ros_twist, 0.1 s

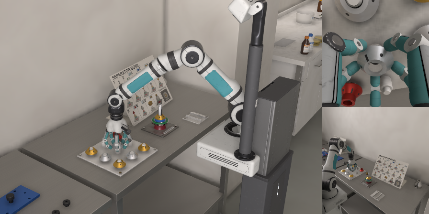R 539 326 920, 0 0 -100, 94 35 0, 53, tips 0 -34 146, 32 -11 145, 21 28 146, -21 28 146, -33 -11 145. Base. Camera -699 1648 2007, 54 -72 -44, -80 -60 1

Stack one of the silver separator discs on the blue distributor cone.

twist: {linear: {x: -0.003, y: -0.102, z: 0.164}, angular: {x: 0.00, y: -0.01, z: -0.13}}
gripper: {position: 0.039}
thumb: {thumb_x: 0.000, thumb_y: 0.000, thumb_z: 0.000}
index: {index_x: 0.000, index_y: 0.000, index_z: 0.000}
middle: {middle_x: 0.000, middle_y: 0.000, middle_z: 0.000}
ring: {ring_x: 0.000, ring_y: 0.000, ring_z: 0.000}
little: {little_x: 0.000, little_y: 0.000, little_z: 0.000}
cmd_vel: {linear: {x: 0.000, y: 0.000}, angular: {z: 0.00}}
